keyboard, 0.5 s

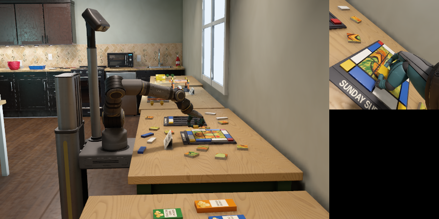R 154 422 1679, -4 97 23, 99 1 12, 12, tips 14 22 91, 14 56 92, 6 37 53. Base. Camera 476, 0 19 98, 100 1 0

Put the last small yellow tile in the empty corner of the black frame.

> a15 f2 w205 e2 x12
